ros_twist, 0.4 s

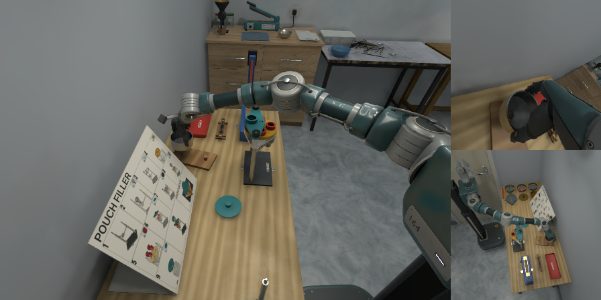R 672 -562 113, 0 -2 -100, 50 -86 1, 88, tips 15 -4 125, 24 99 125, 6 99 126, -10 40 65, -21 39 59. Base. Camera 516 251 734, -3 -76 -65, -100 3 0

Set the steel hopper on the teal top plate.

twist: {linear: {x: -0.002, y: 0.001, z: 0.079}, angular: {x: 0.00, y: 0.00, z: 0.00}}
gripper: {position: 0.072}
thumb: {thumb_x: 0.000, thumb_y: 0.023, thumb_z: -0.004}
index: {index_x: 0.001, index_y: -0.016, index_z: 0.001}
middle: {middle_x: 0.000, middle_y: -0.017, middle_z: -0.002}
ring: {ring_x: 0.000, ring_y: 0.000, ring_z: -0.006}
little: {little_x: 0.000, little_y: 0.002, little_z: -0.004}
cmd_vel: {linear: {x: 0.000, y: 0.000}, angular: {z: 0.000}}
